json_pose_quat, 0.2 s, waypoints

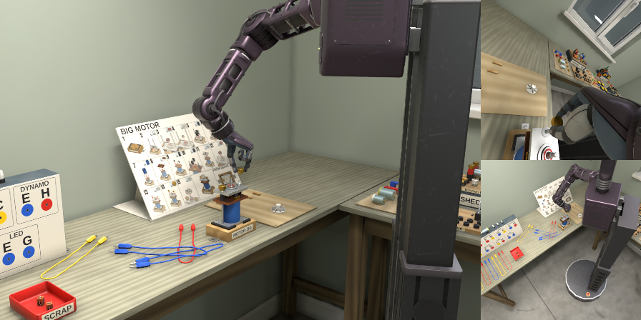R 345 -314 180, 0 0 -100, -90 -44 0, 7, tips 12 26 104, 13 53 105, 6 38 53, -8 35 48, -18 35 43. Base. Camera 84 1118 599, 17 -95 -26, -98 -18 0
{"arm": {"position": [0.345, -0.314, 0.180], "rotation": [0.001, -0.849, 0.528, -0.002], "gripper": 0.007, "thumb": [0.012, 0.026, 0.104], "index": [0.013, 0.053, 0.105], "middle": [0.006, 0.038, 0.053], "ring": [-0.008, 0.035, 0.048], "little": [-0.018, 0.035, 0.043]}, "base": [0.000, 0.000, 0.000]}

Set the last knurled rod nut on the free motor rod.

{"arm": {"position": [0.346, -0.307, 0.172], "rotation": [0.001, -0.998, 0.055, 0.001], "gripper": 0.000, "thumb": [0.014, 0.038, 0.101], "index": [0.015, 0.042, 0.102], "little": [-0.018, 0.035, 0.042]}}
